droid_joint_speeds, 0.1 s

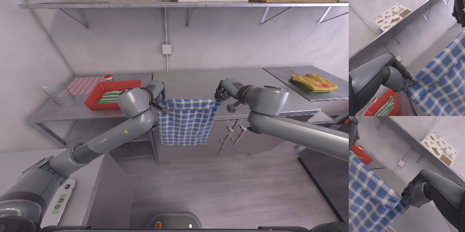R joints 25 91 -33 137 21 -41 75, 567 -200 238, 48 12 -87, 84 21 49, 0, tips 13 38 124, 24 49 124, 6 51 124, -13 48 121. L joints 33 43 -40 131 7 -74 54, 571 59 227, 48 -11 -87, -84 22 -49, 0, tips 16 -37 124, 24 -49 125, 6 -50 125, -13 -47 121. Torso joints 671. Base. Head 0 46. Camera 132 0 557, 70 0 -72, 0 -100 0

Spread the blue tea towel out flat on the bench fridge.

[0.01, -0.06, -0.04, -0.03, -0.04, -0.02, -0.02, 1.00, 0.000, 0.000, 0.000, 0.000, 0.000, 0.000, 0.000, 0.000, 0.000, 0.000, 0.000, 0.000, -0.03, -0.01, -0.02, -0.05, -0.03, 0.06, 0.00, 1.00, 0.000, 0.000, 0.000, 0.000, 0.000, 0.000, 0.000, 0.000, 0.000, 0.000, 0.000, 0.000, -0.001, 0.000, 0.000, 0.00, 0.00, 0.00]
